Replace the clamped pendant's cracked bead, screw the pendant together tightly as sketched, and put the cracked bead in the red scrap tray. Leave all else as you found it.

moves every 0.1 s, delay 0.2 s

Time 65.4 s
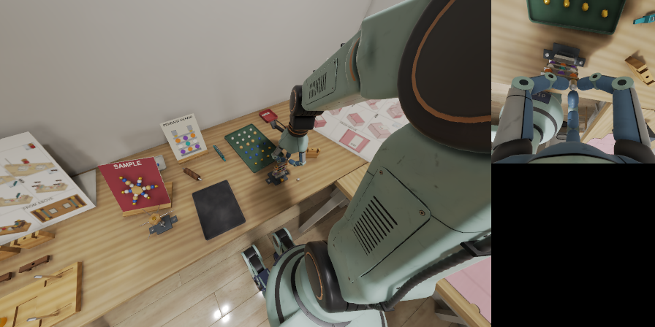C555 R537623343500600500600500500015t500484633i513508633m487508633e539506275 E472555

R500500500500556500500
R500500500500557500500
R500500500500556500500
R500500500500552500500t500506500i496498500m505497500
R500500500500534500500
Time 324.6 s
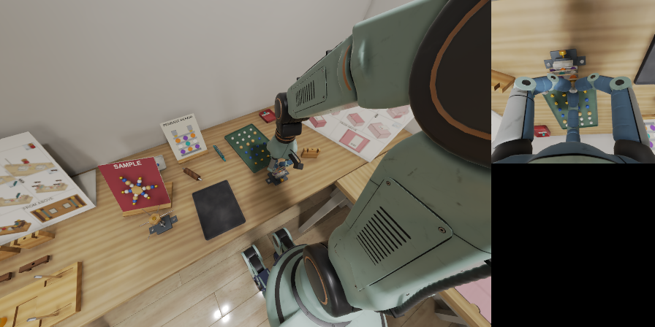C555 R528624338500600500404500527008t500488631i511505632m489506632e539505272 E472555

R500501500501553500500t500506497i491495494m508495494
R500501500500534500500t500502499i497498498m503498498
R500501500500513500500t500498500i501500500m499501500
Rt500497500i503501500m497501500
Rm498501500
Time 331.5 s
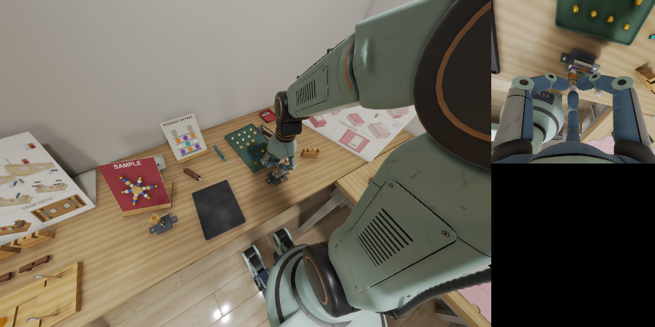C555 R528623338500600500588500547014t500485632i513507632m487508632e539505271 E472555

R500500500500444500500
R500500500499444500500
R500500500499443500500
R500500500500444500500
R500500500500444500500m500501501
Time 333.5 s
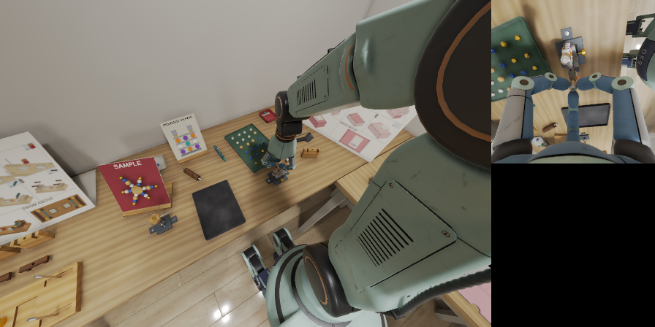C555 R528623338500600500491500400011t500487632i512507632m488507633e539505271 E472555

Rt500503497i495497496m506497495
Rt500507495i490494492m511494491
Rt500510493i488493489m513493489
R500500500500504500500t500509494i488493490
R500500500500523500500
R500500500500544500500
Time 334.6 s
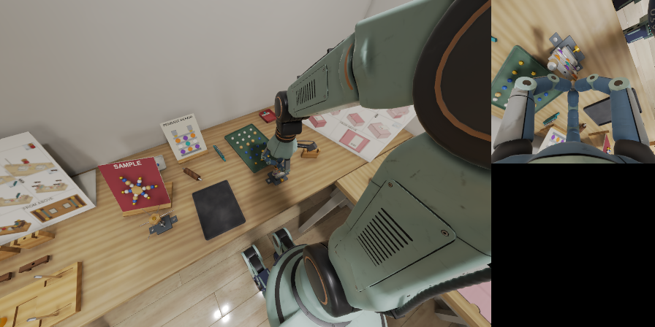C555 R528623338500600500422500438007t500488632i510506632m490506632e539505271 E472555

R500500500500556501500
R500500500501556500500
R501500500500556500500
R501500501500557500500
R501500500500557500500
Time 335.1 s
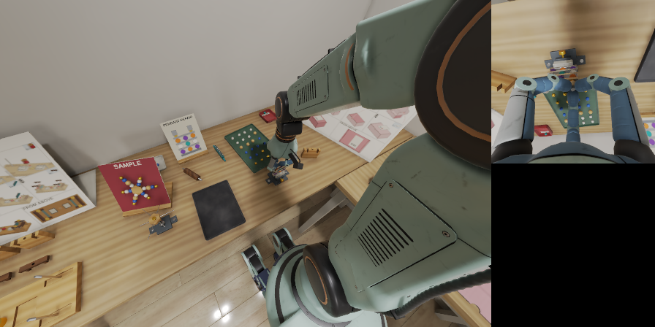C555 R528623338500600500407500536007t500488632i510506632m490506632e539505271 E472555

R500500500501557500500
R501500500501556500500
R501500500501557500500
R501500500500555500500
R501500500500556501500
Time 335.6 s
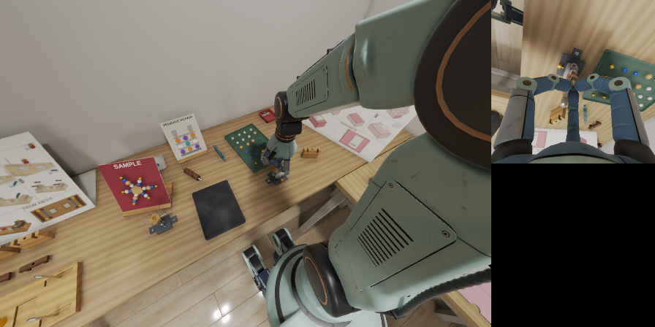C555 R528623338500600500486500599007t500489632i510506632m490506632e539505271 E472555

R501500500501557500500i488492490m511492491
R501500500501556500500
R500500500500556500500
R500500500500556500500
R500500500501556500500
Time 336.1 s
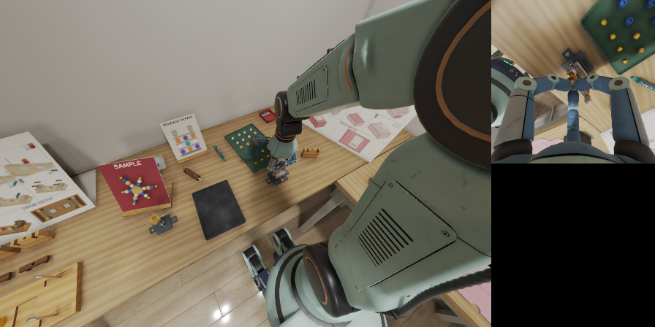C555 R528623338500600500579500562007t500488632i510505632m490506632e539505271 E472555

R500500500501555500500
R500500500500557500500
R500500500500557500500
R500500500501557500500
R500500500501555500500
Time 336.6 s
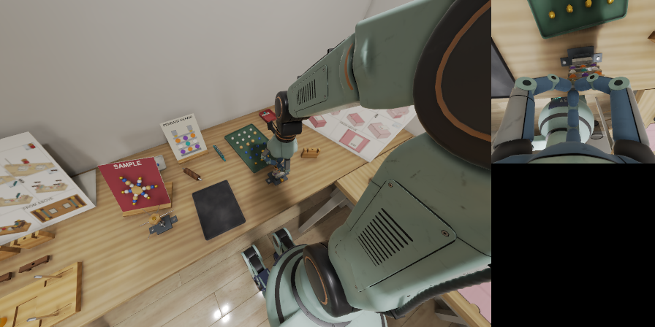C555 R528623338500600500593500463007t500488632i510505632m490506632e539505271 E472555

R500500500500552500500t500507496i491494493m508494494
R500500500500534500500t500502499i497498498m503498498
R500500500500509500500t500499500i501501500m499500500
R500500500500479500500t500497500i503502500m497502500
R500500500499455500500
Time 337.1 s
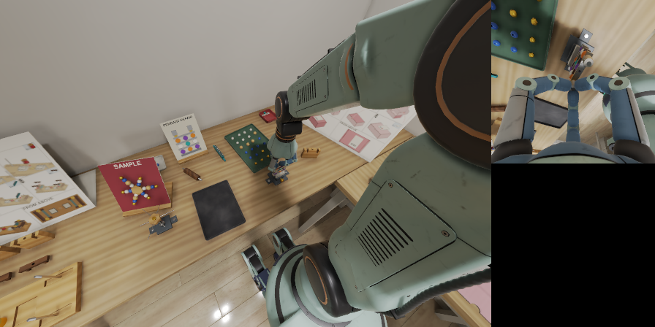C555 R528623338500600500537500407007t500488632i510505632m490506632e539505271 E472555

R500500500500446500500
R500500500500445500500
R501500500500444500500
R500500501499443500500
R500500500500444500500t500499500
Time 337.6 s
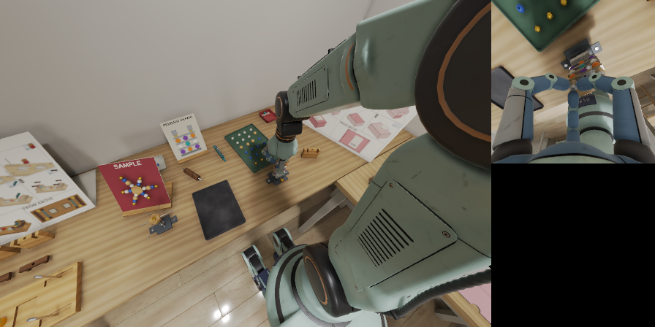C555 R528623338500600500594500466013t500485632i513507632m487508632e539505271 E472555

R500500500500444500500
R500500500500444500500
R500500500499444500500
R500500500499444500500
R500500500500444500500
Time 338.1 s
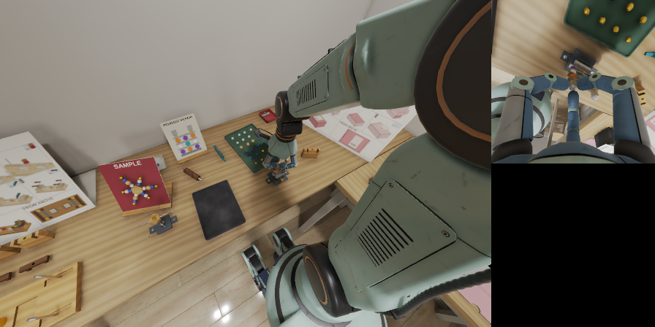C555 R528623338500600500582500557014t500484632i513507632m487508632e539505271 E472555

R500500500500444500500
R500500500500443500500
R500500500500444500500m499500501
R500500500500445500500
R500500500499444500500
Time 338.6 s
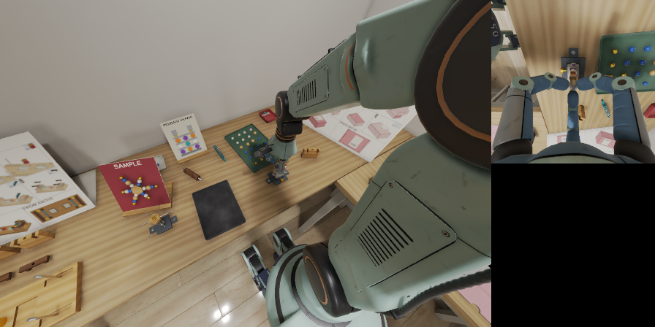C555 R528623338500600500492500600014t500484632i513507632m487507632e539505271 E472555

R500500500499443499500
R500500500500444499500
R500500500500444500500
R500500500500443500500
R500500500499443500500
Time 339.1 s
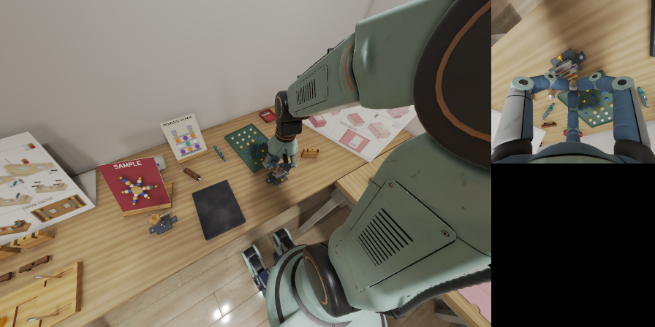C555 R528623338500600500410500544014t500484632i513507632m487508633e539505271 E472555

R500500500499445500500
R500500500500444500500
R500500500500443500500
R500501500500444500500
R500500500500445500500
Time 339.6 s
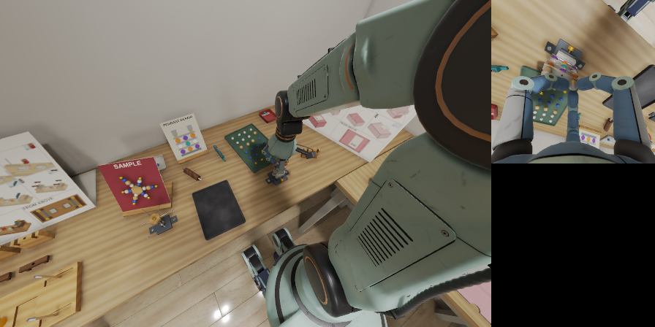C555 R528623338500600500424500435014t500485632i513507632m487508633e539505271 E472555

R500500500500447500500t500505501i496498501m505497500
R500500500500467500500
R500500500500488500500t500505500i496498500
Rt500501499i499500499m502499499
Rt500504496i494497495m507497495
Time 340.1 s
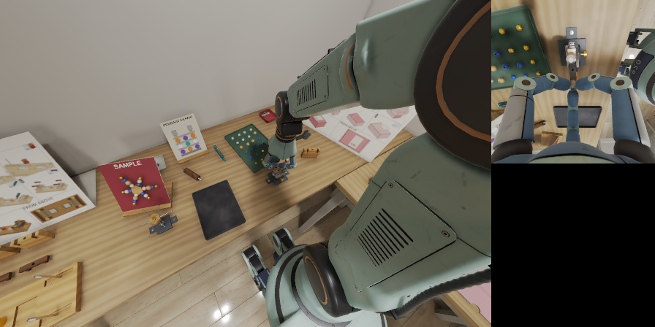C555 R528623338500600500495500400009t500488634i511506633m489506634e539505271 E472555

Rt500508494i490494492m511494491
Rt500510493i487492489m514492488
R500500500500504500500i488493490
R500500500500523500500
R500500500500544500500
R500500500500554500500t500508495i489494492m512493490
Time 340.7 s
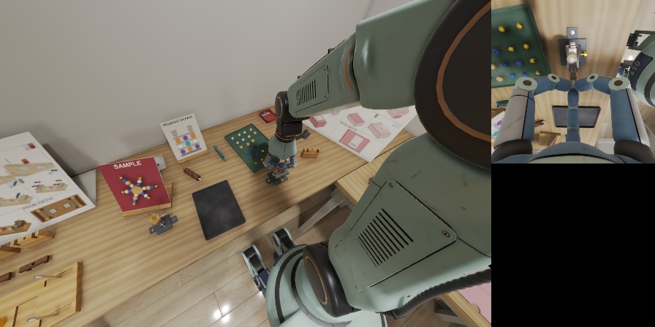C555 R528623338500600500481500402007t500489632i510506632m490506633e539505271 E472555

R500500500500555500500t500509494i488493491m514492489
R500500500500556500500
R500500500500557500500
R501500500500556500500i487493490
R501500500501556500500
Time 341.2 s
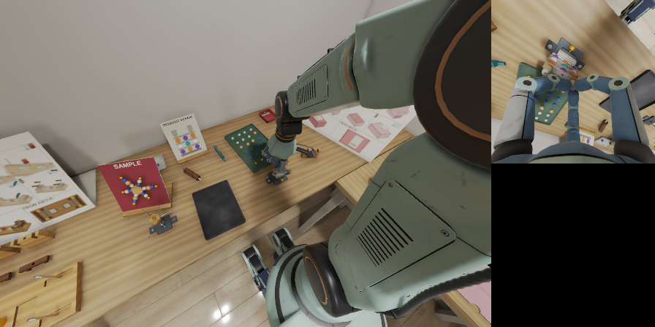C555 R528623338500600500406500465007t500489632i510505632m490506633e539505271 E472555

R500500500501556500500
R500500500500556500500
R500500500500556500500
R500500500500556500500
R500500500501556500500
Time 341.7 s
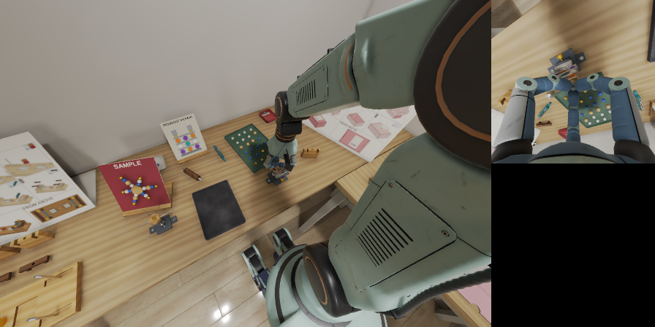C555 R528623338500600500423500564007t500489632i510506632m490506633e539505271 E472555

R500500500501556500500m513491488
R500500500500555501500
R501500500500557501500
R501500500501556500500
R500500500501556500500
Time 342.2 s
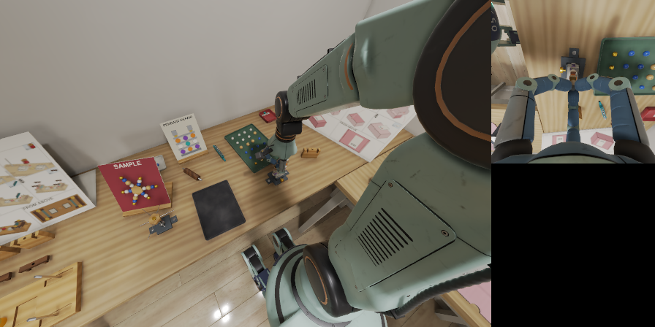C555 R528623338500600500517500599007t500489632i510505632m490506633e539505271 E472555

R500500500500556500500
R500500500500557500500
R500500500500557500500
R501500500501556500500
R501500500501555500500
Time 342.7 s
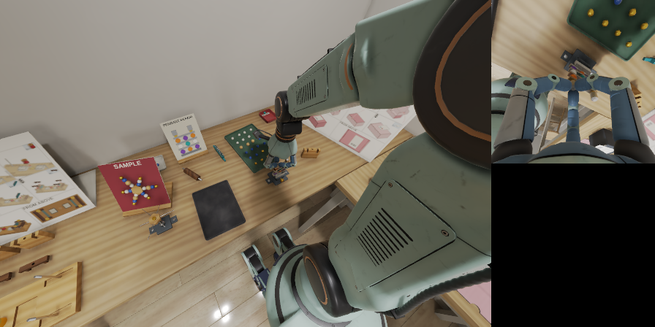C555 R528623338500600500590500544007t500489632i510506632m490506633e539505271 E472555

R500500500500556500500
R500500500500557500500
R500500500500556500500
R500500500501556500500
R500500500500553500500t500507495i490495493m510493491
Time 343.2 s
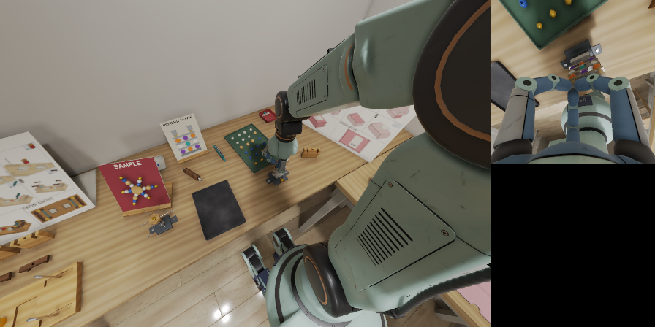C555 R528623338500600500577500436007t500489632i510505632m490506633e539505271 E472555

R500500500500534500500t500502498i497498498m504497497
R500500500500508500500t500499500i501500500m499501500
R500500500500479499500t500497500i503502500m497502500
R500500500500456499500t500497500i503502500
R500500500500445500500
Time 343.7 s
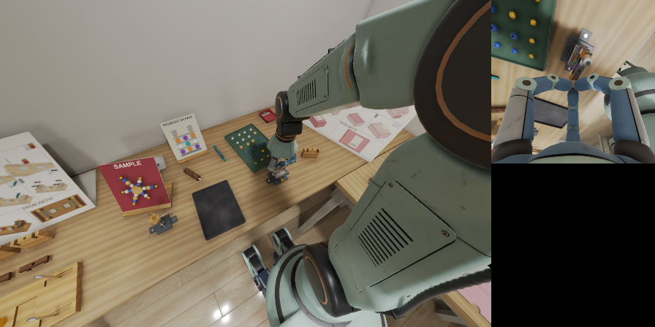C555 R528623338500600500549500413010t500487633i511506632m489507633e539505271 E472555

R500500500499444500500m498501500
R500500500499444500500m499500500
R500500500499445500500
R501500500500444500500
R500500500500443500500
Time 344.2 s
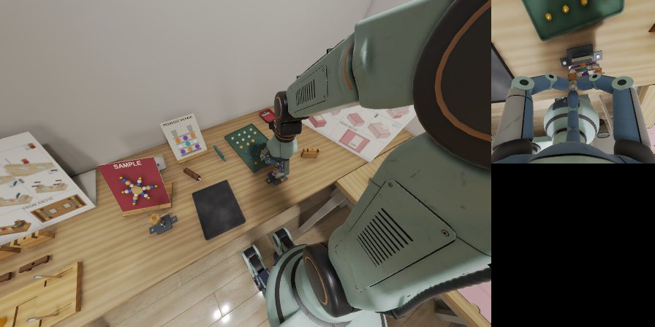C555 R528623338500600500600499497014t500485632i513507632m486508633e539505271 E472555

R500500500499445500500
R500500500499444500500
R500500500500444500500
R500500500500444500500
R500500500499445500500
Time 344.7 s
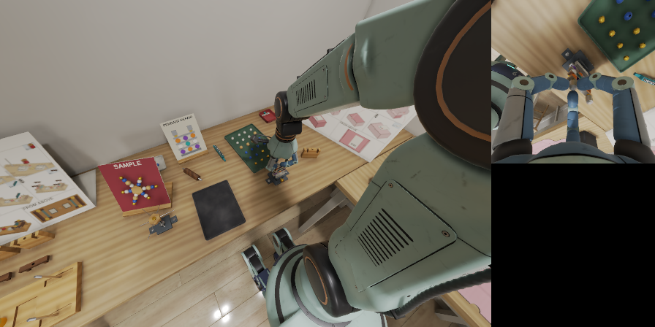C555 R528623337500600500552500586014t500485632i513507632m486508633e539505271 E472555

R500500501499445500500
R500500501499444500500
R500500500500444500500
R500500500500444500500
R500500500499444500500
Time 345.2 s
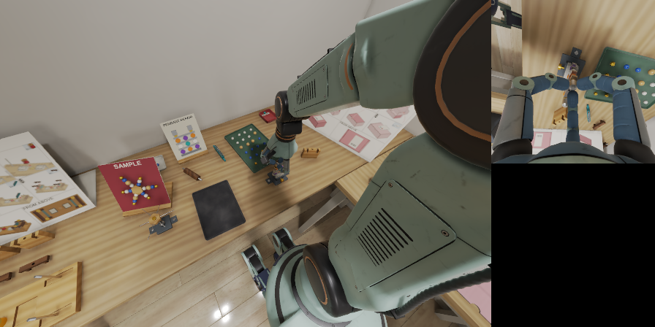C555 R528623338500600500453500588014t500485632i513507632m487507633e539505271 E472555

R500500500499443500500
R500500500500443500500
R500500500500444500500
R500500500500444500500
R500500500500443500500
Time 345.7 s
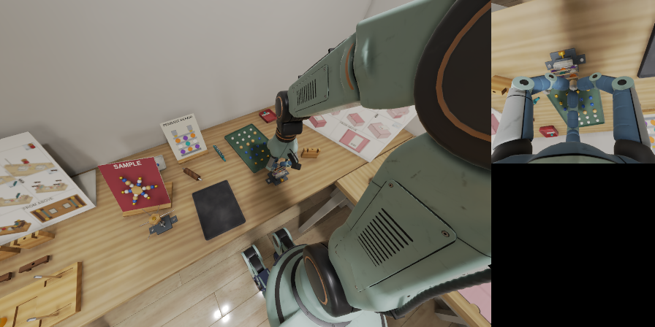C555 R528623338500600500401500514014t500485632i513507632m487507633e539505271 E472555

R500500500500444499500
R500500500500443499500
R500501500499445500500
R500500500499445500500
R500500500500448500500t500505500i496498500m505498499
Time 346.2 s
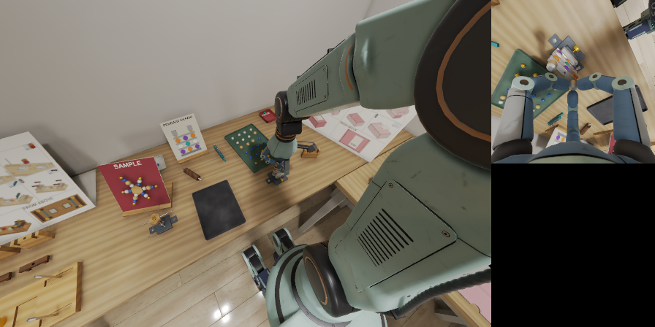C555 R528623338500600500448500415014t500485632i513507632m487507633e539505271 E472555

R500500500500467500500
R500500500500487500500i496498500m505498500
Rt500500499i499500500m501500500
Rt500503497i495497496m505497496
Rt500507495i490494492m510494491
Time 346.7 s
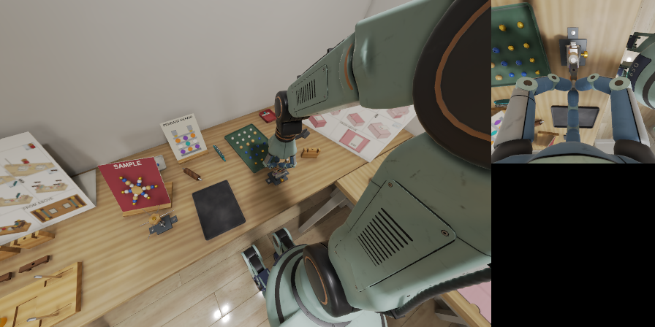C555 R528623338500600500496500400008t500488633i511506633m489506634e539505271 E472555

Rt500510493i487492489m514492488
R500500500500504500500t500507496i490494492m511494492
R500500500500523500500t500506496i491495493m509495493
R500500500500544500500
R500500500500554500500i491494493m510494493
R500500500501557500500t500507495i489494491m511493491
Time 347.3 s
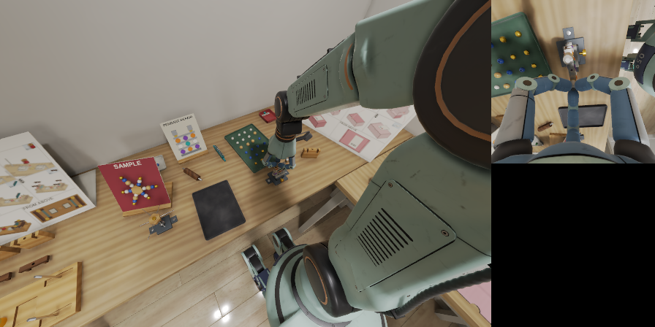C555 R528623338500600500463500407007t500489632i510506632m490506632e539505271 E472555

R500500500501557500500t500508495i488493490m512493490
R500500500500556500500t500509495i487493490m513492490
R500500500500556500500
R500500500501556500500
R500500500501555500500
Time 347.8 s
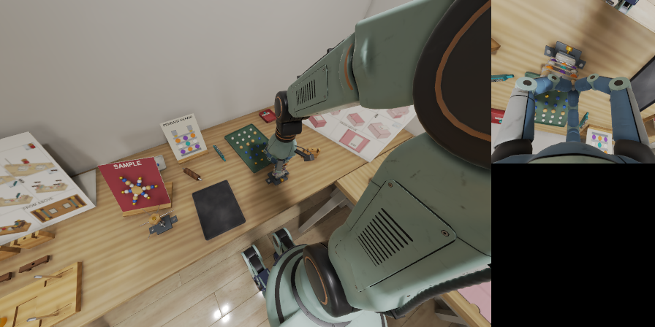C555 R528623338500600500403500476007t500489632i510506632m490506633e539505271 E472555

R500500500500556501500
R500500500500556501500
R500500500500556500500
R500500500500556500500
R500500500501556500500
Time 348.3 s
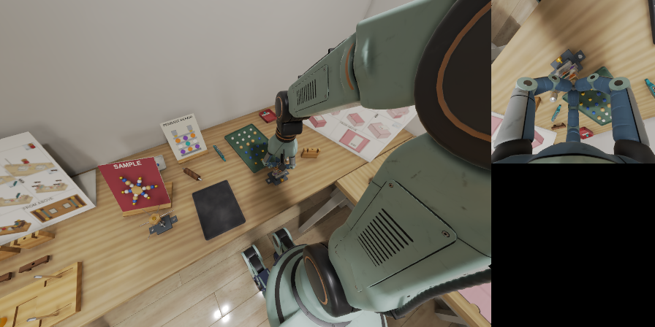C555 R528623338500600500438500579007t500489632i510506633m490506633e539505271 E472555

R500500500501556500500
R500500501500556500500
R500500501500556500500
R501500500501556500500
R501500500501556500500
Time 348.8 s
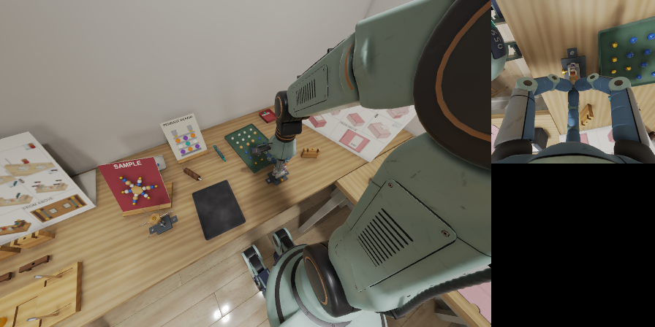C555 R528623338500600500537500593007t500489632i510506633m490506633e539505271 E472555

R501500500500556500500
R500500500500557500500
R500500500501555500500
R501500500501555500500
R501500500501556500500
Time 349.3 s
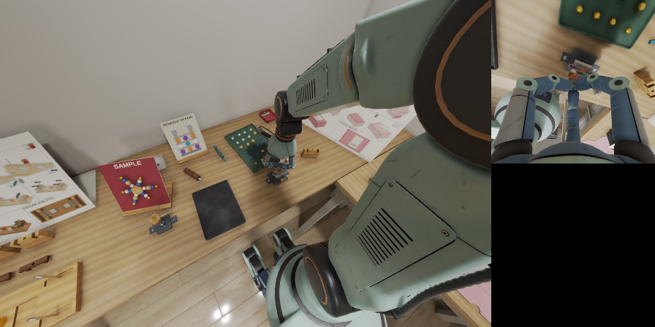C555 R527623338500600500599500514007t500489632i511505633m490506633e539505271 E472555

R501500500500557500500
R501500500500557500500
R501500500500557500500
R501500500501552500500i486493488m512491488
R501500500500532500500
